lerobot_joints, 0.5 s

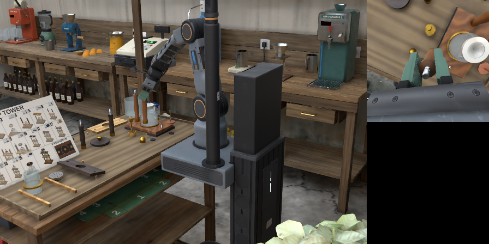R joints 18 10 119 37 38 103, 494 -66 220, 41 26 -87, 54 -84 0, 24. Torso joints 537. Base. Camera -904 1451 833, 57 -75 -34, -80 -60 -4
{"j1.pos": 17.9, "j2.pos": 9.5, "j3.pos": 118.6, "j4.pos": 37.1, "j5.pos": 38.4, "j6.pos": 102.9, "grip.pos": 26, "t1.pos": 537.3, "forward.pos": 0.0, "left.pos": 0.0, "turn_left.pos": 0.0}

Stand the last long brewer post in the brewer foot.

{"j1.pos": 31.7, "j2.pos": 12.9, "j3.pos": 117.3, "j4.pos": 39.4, "j5.pos": 43.8, "j6.pos": 87.4, "grip.pos": 0, "t1.pos": 537.4, "forward.pos": 0.0, "left.pos": 0.0, "turn_left.pos": 0.0}
